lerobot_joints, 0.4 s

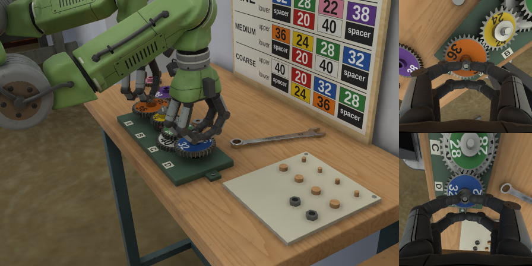R joints 1 -18 37 92 123 144 115, 419 -203 64, 0 0 -100, 99 12 0, 13, tips 18 -15 131, 18 14 131, -18 6 130, -18 -6 130. L joints -24 -30 68 63 135 126 -155, 404 52 61, 0 0 -100, -71 -71 0, 12, tips 19 14 131, 18 -14 131, -18 -6 127, -18 6 128. Torso joints 809. Base. Camera 92 -864 466, 39 79 -47, 88 -47 -7
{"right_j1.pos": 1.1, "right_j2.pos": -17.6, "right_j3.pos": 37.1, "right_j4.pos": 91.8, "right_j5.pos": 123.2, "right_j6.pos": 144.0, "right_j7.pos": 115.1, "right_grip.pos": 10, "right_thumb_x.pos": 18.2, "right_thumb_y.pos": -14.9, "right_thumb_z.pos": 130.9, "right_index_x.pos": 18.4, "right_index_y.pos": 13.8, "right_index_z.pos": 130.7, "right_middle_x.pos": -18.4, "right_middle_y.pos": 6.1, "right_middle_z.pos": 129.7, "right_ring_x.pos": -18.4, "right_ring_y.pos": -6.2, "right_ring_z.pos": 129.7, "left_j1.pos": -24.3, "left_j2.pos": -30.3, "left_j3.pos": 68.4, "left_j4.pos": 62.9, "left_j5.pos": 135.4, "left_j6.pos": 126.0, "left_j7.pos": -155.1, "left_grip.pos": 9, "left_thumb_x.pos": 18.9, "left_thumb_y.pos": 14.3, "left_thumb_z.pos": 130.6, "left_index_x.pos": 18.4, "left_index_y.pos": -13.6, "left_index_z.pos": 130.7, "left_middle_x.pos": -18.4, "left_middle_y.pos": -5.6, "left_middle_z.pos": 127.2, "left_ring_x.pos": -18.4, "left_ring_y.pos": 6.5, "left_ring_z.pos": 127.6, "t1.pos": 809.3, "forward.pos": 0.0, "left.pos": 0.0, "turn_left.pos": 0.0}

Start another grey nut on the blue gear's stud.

{"right_j1.pos": 0.6, "right_j2.pos": -15.8, "right_j3.pos": 29.7, "right_j4.pos": 99.2, "right_j5.pos": 119.3, "right_j6.pos": 148.7, "right_j7.pos": 155.5, "right_grip.pos": 0, "right_thumb_x.pos": 18.2, "right_thumb_y.pos": -11.5, "right_thumb_z.pos": 129.3, "right_index_x.pos": 18.4, "right_index_y.pos": 7.2, "right_index_z.pos": 127.6, "right_middle_x.pos": -18.4, "right_middle_y.pos": 2.4, "right_middle_z.pos": 127.7, "right_ring_x.pos": -18.4, "right_ring_y.pos": -2.5, "right_ring_z.pos": 127.7, "left_j1.pos": -24.0, "left_j2.pos": -31.1, "left_j3.pos": 70.1, "left_j4.pos": 61.6, "left_j5.pos": 135.9, "left_j6.pos": 125.3, "left_j7.pos": -159.2, "left_grip.pos": 0, "left_thumb_x.pos": 17.9, "left_thumb_y.pos": 7.1, "left_thumb_z.pos": 126.5, "left_index_x.pos": 17.4, "left_index_y.pos": -1.8, "left_index_z.pos": 124.6, "left_middle_x.pos": -18.4, "left_middle_y.pos": -2.3, "left_middle_z.pos": 125.2, "left_ring_x.pos": -18.4, "left_ring_y.pos": 1.5, "left_ring_z.pos": 124.7, "t1.pos": 809.4, "forward.pos": 0.1, "left.pos": 0.1, "turn_left.pos": 0.0}
